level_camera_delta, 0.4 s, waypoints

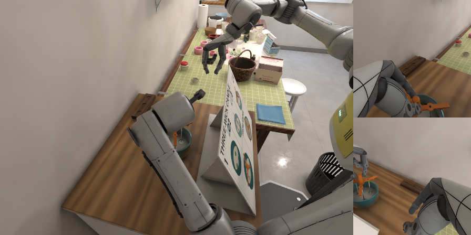R 142 383 674, -4 94 -34, -99 2 16, 8, tips 16 33 134, 17 68 136, 7 47 80, -11 43 71. L -14 450 444, 29 91 30, 71 0 -70, 5, tips 16 -34 135, 17 -63 136, 7 -48 75, -11 -44 66. Base. Camera 599, -1 70 72, 100 1 0

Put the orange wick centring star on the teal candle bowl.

R500500500500500500501t500499500i500500500m500500499r500500500 L498511502499499498495t501496500i500504499m500500501r500500501 B500500500
